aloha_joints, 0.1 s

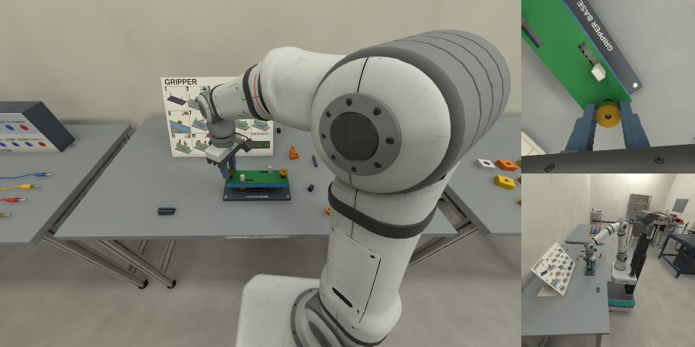R joints -40 10 107 0 63 155, 405 290 94, 0 -1 -100, -91 41 0, 27. Torso joints 328. Base. Camera 3 157 524, 68 6 -73, 8 -100 0
[-0.699, 0.169, 1.871, -0.003, 1.106, 2.699, 0.24, 0.328, 0.000, 0.000, 0.000]

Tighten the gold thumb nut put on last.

[-0.700, 0.168, 1.873, -0.002, 1.105, 2.903, 0.38, 0.328, 0.000, 0.000, 0.000]
